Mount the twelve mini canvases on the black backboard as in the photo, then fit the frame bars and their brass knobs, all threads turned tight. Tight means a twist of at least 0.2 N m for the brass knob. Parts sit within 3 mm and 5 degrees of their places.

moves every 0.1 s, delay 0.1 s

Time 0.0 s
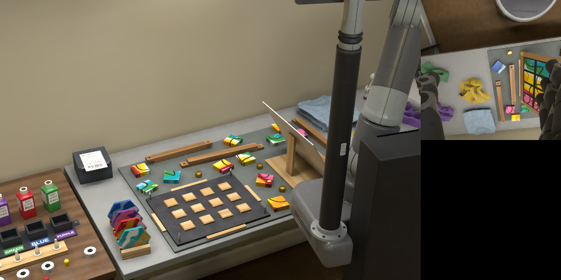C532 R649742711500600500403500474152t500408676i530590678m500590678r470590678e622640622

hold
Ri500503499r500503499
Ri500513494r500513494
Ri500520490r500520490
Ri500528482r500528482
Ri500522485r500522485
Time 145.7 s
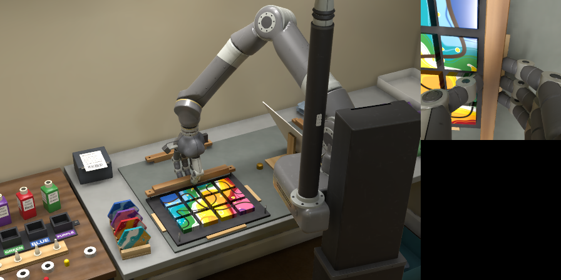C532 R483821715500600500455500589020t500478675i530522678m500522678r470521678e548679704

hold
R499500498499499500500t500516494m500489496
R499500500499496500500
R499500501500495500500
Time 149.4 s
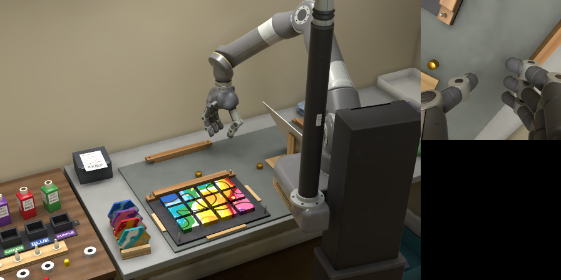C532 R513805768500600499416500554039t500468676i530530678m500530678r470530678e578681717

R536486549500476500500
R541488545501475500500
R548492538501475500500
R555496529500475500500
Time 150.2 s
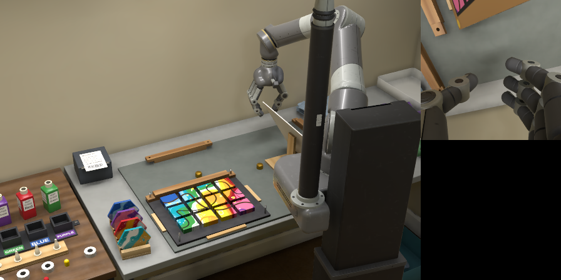C532 R558800797500600500402500481039t500468676i530530678m500530678r470530678e603688722

R561512500500483500500
R561513498500488500500
R558514497500492500500
R554515498500496500500
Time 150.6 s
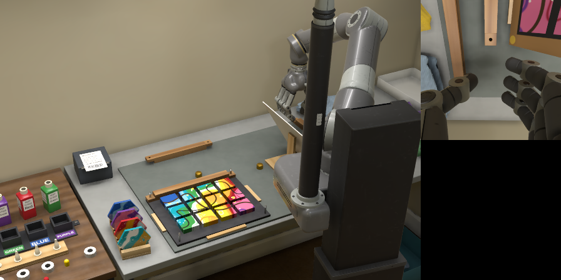C532 R585805797500600500409500458039t500468676i530530678m500530678r470530678e619688719

R544516499e524509495
R533516499e519511497
R521516500
R511514500
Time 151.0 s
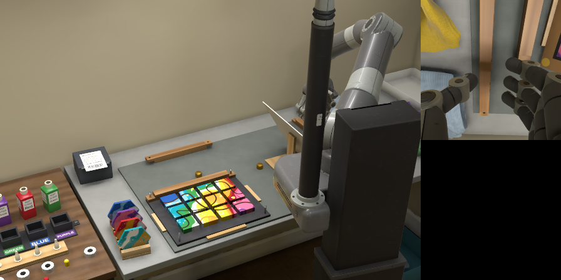C532 R603812796500600499410499456039t500468676i530530678m500530678r470530678e630692716

R504508500
hold
hold
hold
R499504500
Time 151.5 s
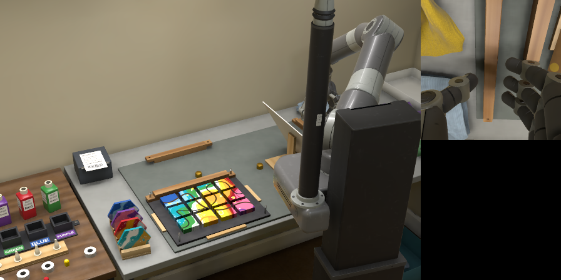C532 R605815796500600500410500456039t500468676i530530678m500530678r470530678e632694716

R500509500
R500513500
R500515500
R500517500
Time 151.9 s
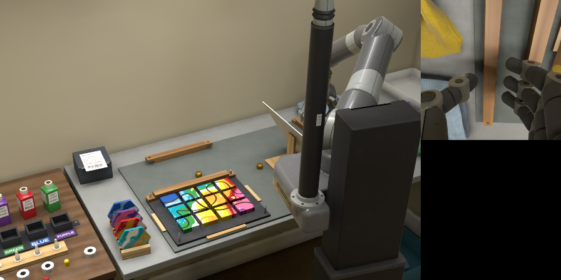C532 R605819796500600499410500456039t500468676i530530678m500530678r470530678e632696717

R500518500
R500516500
R500513499
R500508499
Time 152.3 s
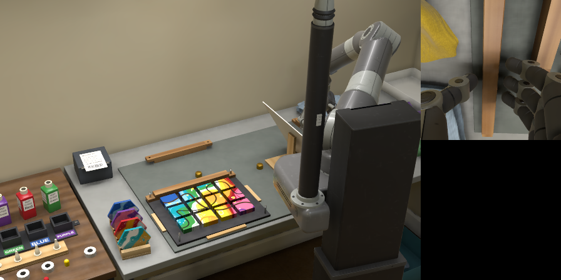C532 R605827796500600499410500457039t500468676i530530678m500530678r470530678e631701720

R500504500
R500502500
hold
hold
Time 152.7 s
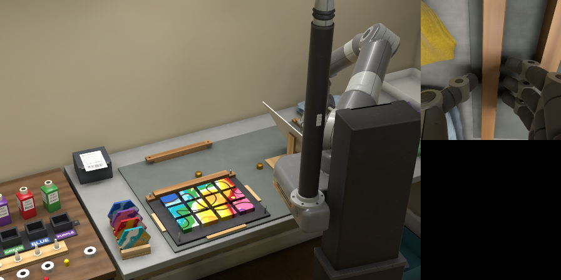C532 R605829796500600500410500457039t500468676i530530678m500530678r470530678e631703720

hold
Rt500505500i500494500m500495500r500495500
hold
Rt500505500i500494500m500495500r500495500
Rt500505500i500494500m500495500r500495500
Rt500505500i500494500m500495500r500495500
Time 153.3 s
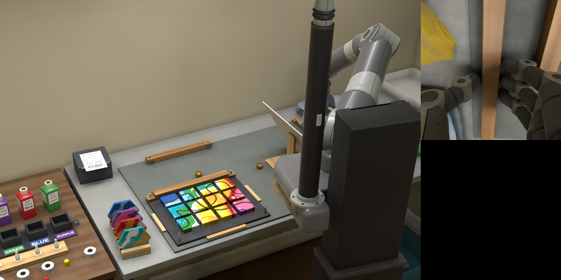C532 R605829796500600500410500456031t500472676i530525678m500526678r470525678e631703720

Rt500505500i500494500m500495500r500495500
Rt500501500i500499500m500495500r500495500
Rm500498500r500499500
Rt500508497i500495498m500497499r500497499
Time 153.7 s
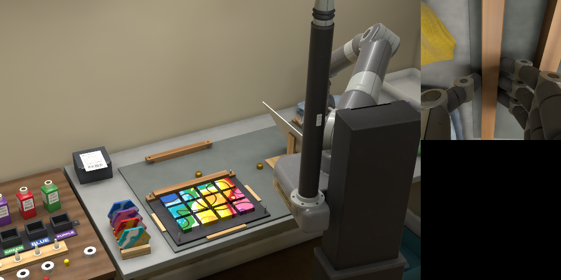C532 R605829796500600500410500457023t500474676i530521679m500521678r470521678e631703720

Rt500516494i500491496m500494497r500494497
Rt500521492i500488496m500491497r500491497
Rm500491496
Rr500491497
Rr500490497
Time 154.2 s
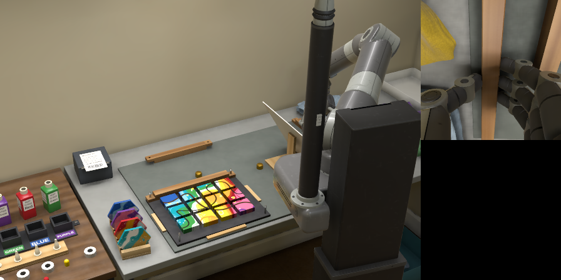C532 R605829796500600500410500457021t500476676i530520678m500520678r470521678e631703720

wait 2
R499491499
R498482496
R497473492
R495466489
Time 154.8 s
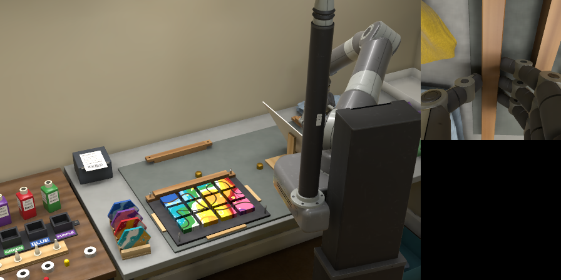C532 R604825795500600500410500456021t500476676i530520678m500520678r470520678e631700719

R491458483e502467482
R487453478e502462477
R485450473e498459475
R483450471499499500500e496459472
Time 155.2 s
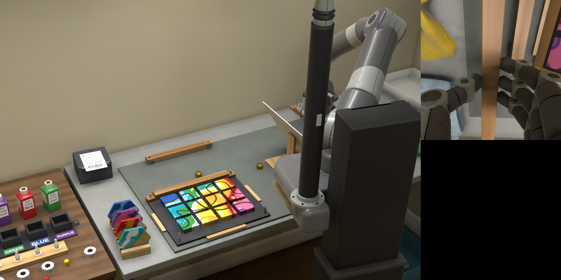C532 R600808788500600500410500456021t500476676i530520678m500520678r470520678e632685711

R480452469499498500500e494462471
R478454467499496500500
R476456465499493500500
R473459464499490500500
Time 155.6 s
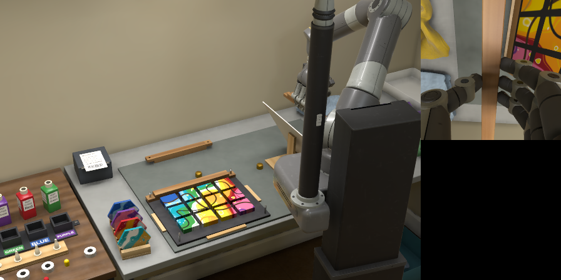C532 R592786774500600500412501453021t500476676i530520678m500520678r470520678e629667697

R470463462499487500500
R468466461499485500500
R466470459499482501500e490479471
R464474458499480501500e490482472
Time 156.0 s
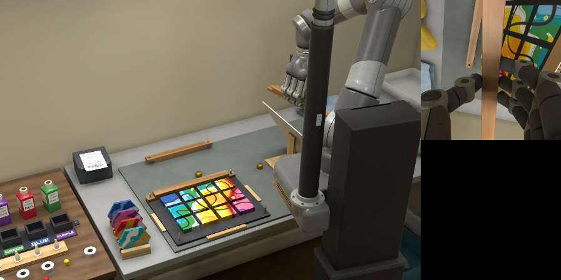C532 R581771760501600501420501440021t500476676i530520678m500520678r470520678e623653683

R463478458499480500500e487484474
R461482457499479500500
R460487455498479500500
R460491455498480501500
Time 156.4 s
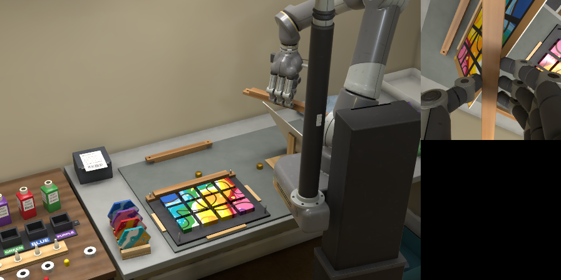C532 R562760739501600501445501417021t500476676i530520678m500520678r470520678e617645670

R459496455499480501500
R460502455499479501500
R461509454499479501500
R463515455499480501500
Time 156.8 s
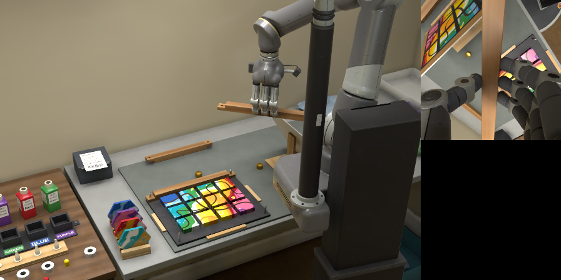C532 R544758718501600500474500404021t500476676i530520678m500520678r470520678e611642664

R466520458499480501500
R469524461499481501500e485505522
R472528463500482501500e489514538
R475531464500482501500e492523552
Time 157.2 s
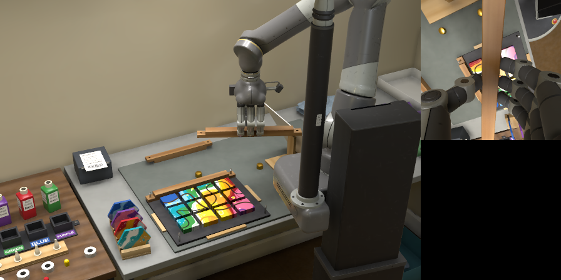C532 R529767700501600500504500400021t500476676i530520678m500520678r470520678e605642670

R478533466499483501500e487531558
R478536465499484501500e478537559
R480539464499486501500e468541554
R482541464500489501500e458533538
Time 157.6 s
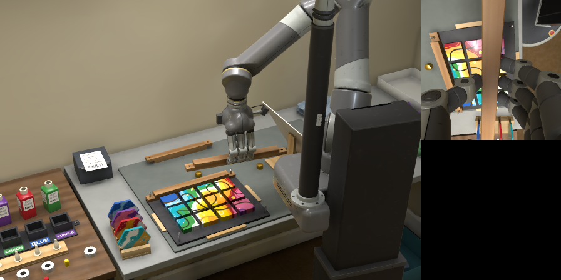C532 R520780686501600500527500404021t500476676i530520678m500520678r470520678e597655695

R485541464500492501500e450524520
R488540465500494500500e448521511
R490538470500496500500e451517503
R494534477e458514498
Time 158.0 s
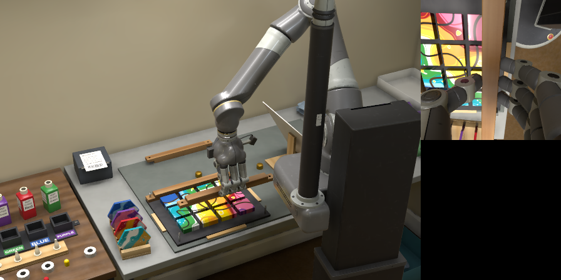C532 R512801668501600500543499410021t500476676i530520678m500520678r470520678e576668707

R497527484e469513499
R499520491
R499514497
R500506499
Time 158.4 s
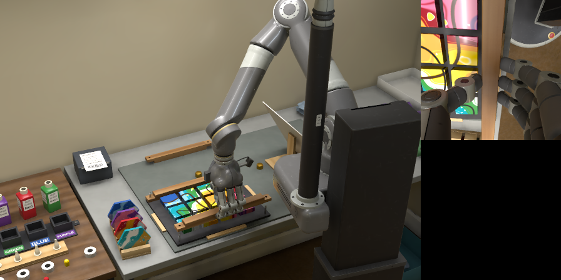C532 R510815660501600500544499410021t500476676i530520678m500520678r470520678e560674706

hold
hold
hold
R500500501
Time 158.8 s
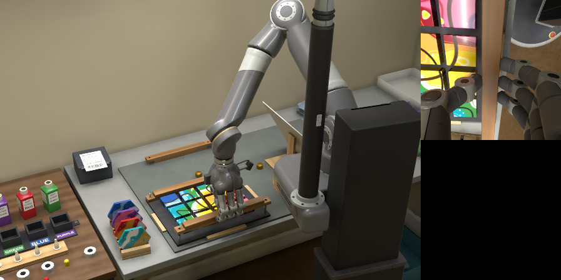C532 R510816660501600500544499410021t500476676i530520678m500520678r470520678e559676707

R499501502498501500500
R499502503m500491497r500489496
R500503502499501500500
R500504500
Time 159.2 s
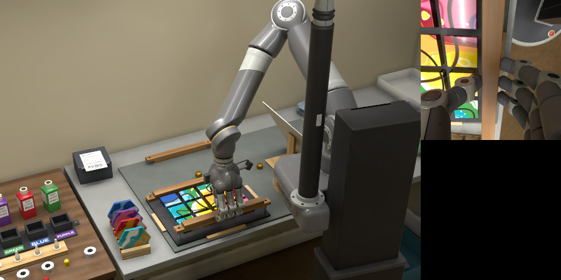C532 R509817661501600498543498410021t500476676i530520678m500520678r470520678e560677708

R500504499
R500505500
R500505500
R500504500
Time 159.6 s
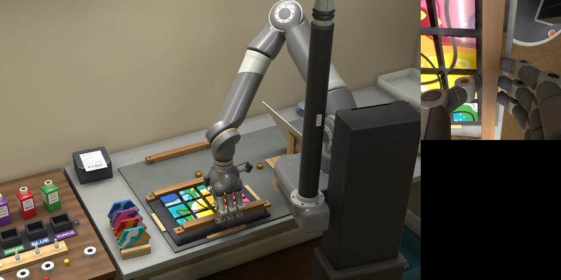C532 R509819661501600498543498410021t500476676i530520678m500520678r470520678e558678709

R500504500
R501505500
R501505500
R500505500
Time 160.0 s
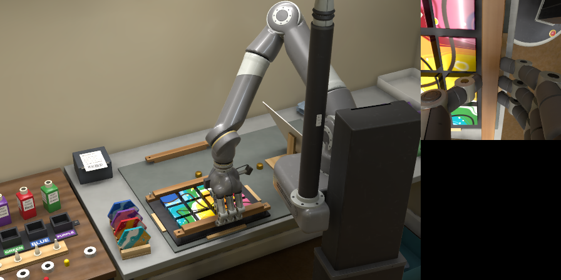C532 R509822661501600498543498410021t500476676i530520678m500520678r470520678e557680709

R500504500
R500504500
hold
hold
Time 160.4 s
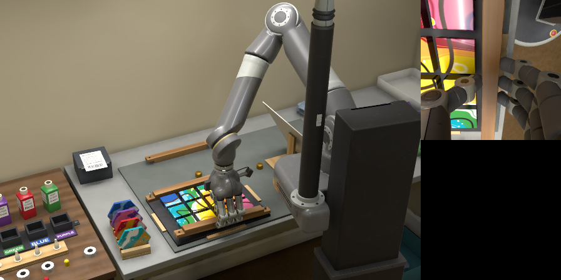C532 R510823661501600498543498410021t500476676i530520678m500520678r470520678e556681709

hold
R499499499
R499498499500498499500
R499498498500497500500
R499499498500498500500
R500499498
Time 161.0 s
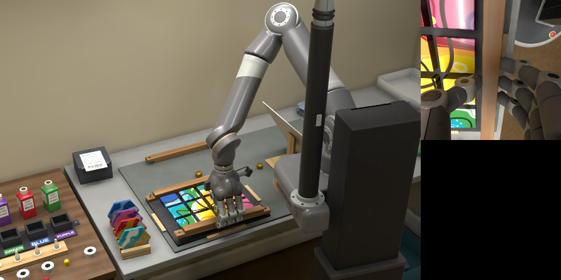C532 R510823660501600497545497411021t500476676i530520679m500520678r470520678e556681709

hold
R499499500500502500500
R498499502500505500500
R498499503500504500500
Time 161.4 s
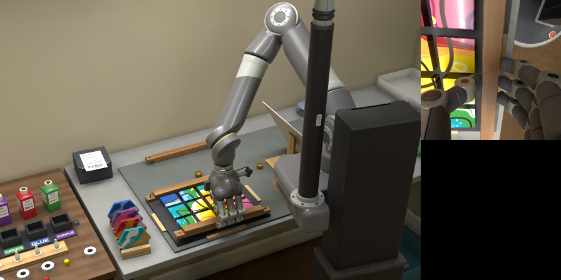C532 R510823660501600498544497410021t500476676i530520678m500520678r470520678e556681709

hold
R500500500501499500500
R500500499501497500500
R500501499
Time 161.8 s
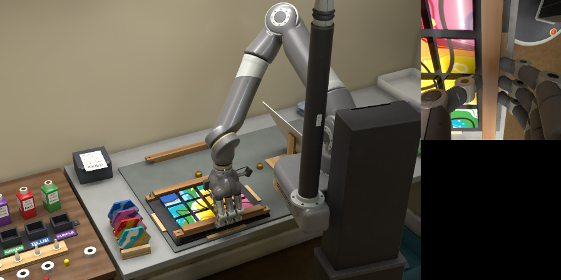C532 R509823661501600498541497409021t500476676i530519678m500520678r470521678e555681709

R500502500
hold
hold
Rt500515495i500490497m500492498r500491497
Rt500507498i500496499m500497499r500496499
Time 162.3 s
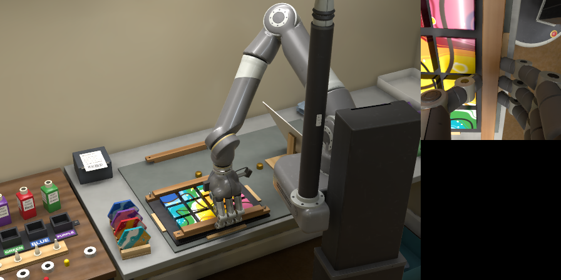C532 R509824661501600498543498410021t500476676i530520678m500520678r470520678e555681709

R500499500t500499500i500501500m500501500r500501500
Rt500498500i500502500m500502500r500502500
Rt500497500i500503500m500503500r500503500
R501498500t500496500i500504500m500504500r500504500
R502495501t500494500i500509500m500507500r500507500
R504490503m500506500r500506500
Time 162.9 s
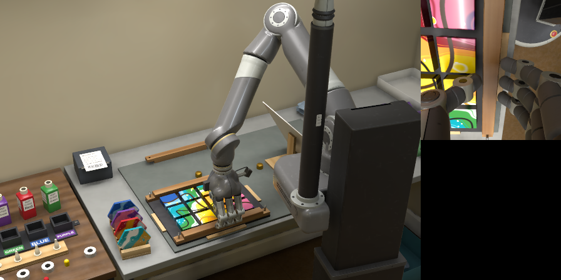C532 R509823661501600498543498410027t500473676i530523679m500524678r470524678e555681709

R508484509i500505499e522488502
R515479515t500498500m500502500r500502500e533483502
R522476524
R527474530499501500500
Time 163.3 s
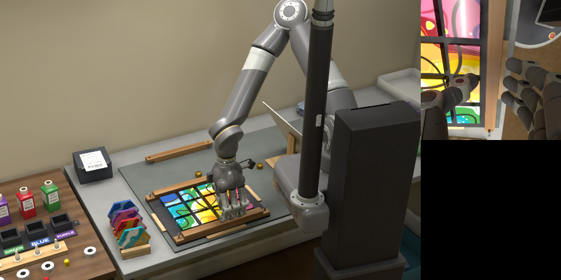C532 R513816665501600498543498410038t500468676i530530678m500529678r470529678e564675709

R530474533499504500500e553469485
R532474535500506500500e545461469
R532472536501509499500e538457455
R531469537500512499500e532459447
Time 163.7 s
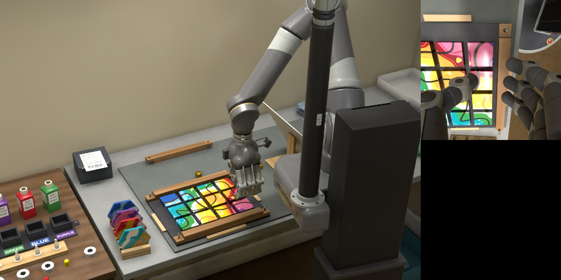C532 R526805679500600498538498408038t500468676i530530678m500530678r470530678e587660701

R530466537500516500500e526463442
R529463537500519500500e516468437
R527462535500520499500e502473435
R525461534501520499500e489479437
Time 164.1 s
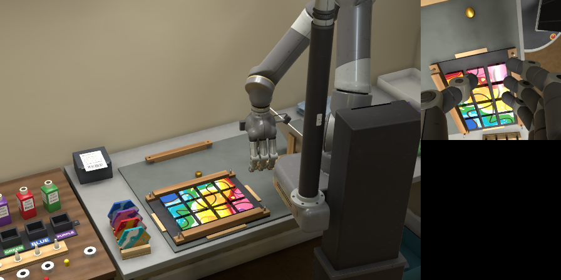C532 R540789695500600498516498401038t500468676i530530678m500530678r470530678e598644674

R525461534501521500500e483485444
R528461535500522500500e483491457
R532463538500522499500e488496475
R536470541500522499500e500499494
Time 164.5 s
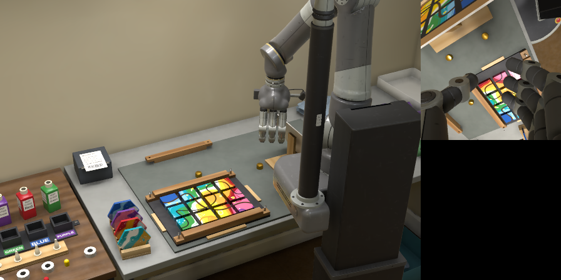C532 R552772710499600499483499401038t500468676i530530678m500530678r470530678e592636650

R540480542500522500500
R544492542500523499500
R545506541500523499500
R543519539501522499500
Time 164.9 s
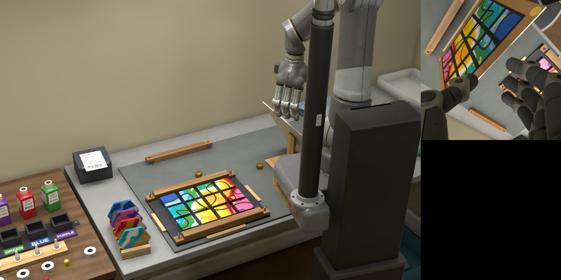C532 R569763729499600499451499413038t500468676i530530678m500530678r470530678e597637653

R540530536501522499500
R536539532501522499500
R531546529501520499500
R527550526501518499500
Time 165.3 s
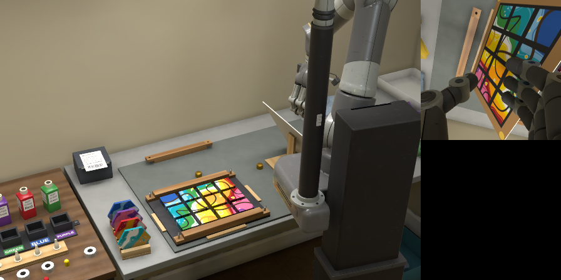C532 R588775745499600499425499434038t500468676i530530678m500530678r470530678e612644671

R523552522501514499500
R519552519501510499500
R515548516501507499500
R511541512501504499500
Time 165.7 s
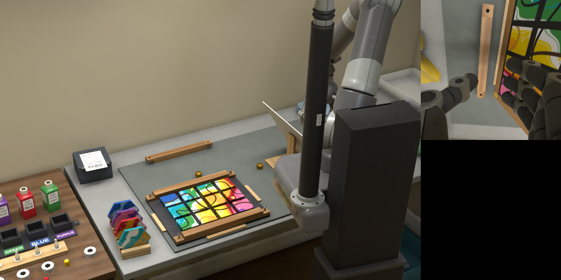C532 R599798755500600499412499453038t500468676i530530678m500530678r470530678e620657690

R507534508
R503525504
R501517502
hold
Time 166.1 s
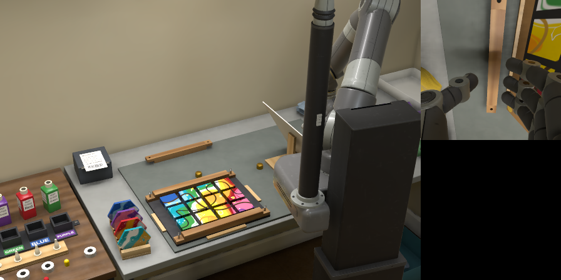C532 R603813759500600500410500456038t500468676i530530678m500530678r470530678e622666701

hold
hold
hold
R500505500
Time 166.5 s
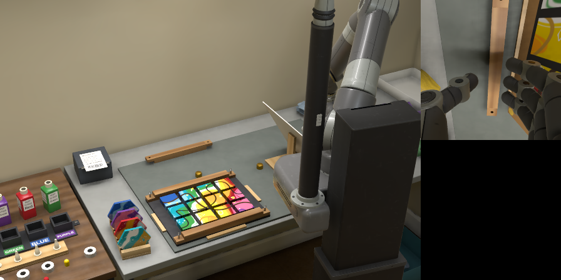C532 R603815759501600500410501456038t500468676i530530678m500530678r470530678e622667702

R499511499
R499515499
R499517499500500501500
R499518499
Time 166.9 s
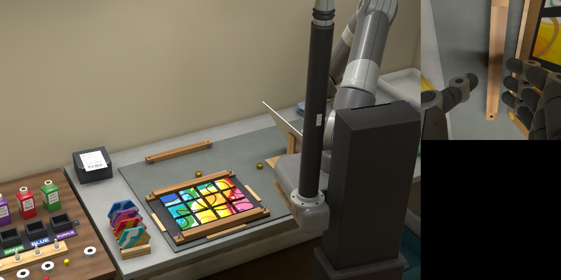C532 R603819759501600500410501456038t500468676i530530678m500530678r470530678e621670704

R499518499
R499516499
R499512500
R499508500
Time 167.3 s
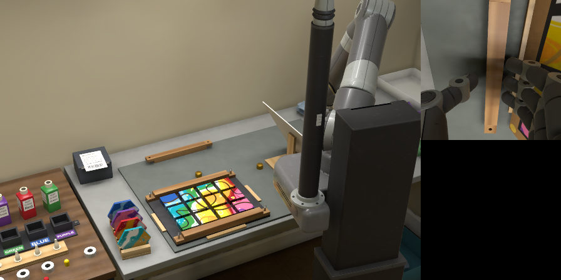C532 R602827758500600500410500456038t500468676i530530678m500530678r470530678e622675708

R501504500
R503502501
R504500501
R504500502
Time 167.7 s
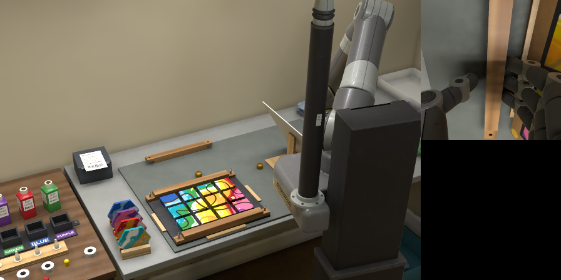C532 R602829759500600500410500456039t500468676i530530678m500530678r470530678e622676710

R504500502
hold
R499500500
R498500499
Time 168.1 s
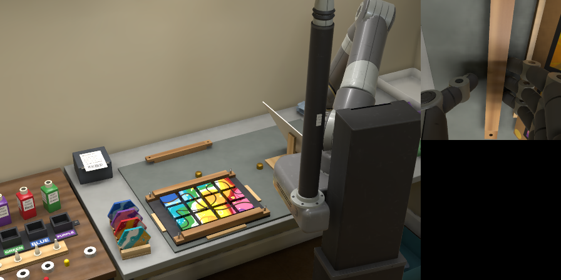C532 R604829759500600500410500456039t500468676i530530678m500530678r470530678e623677710

hold
hold
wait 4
Rt500505500i500495500m500495500r500495500
hold
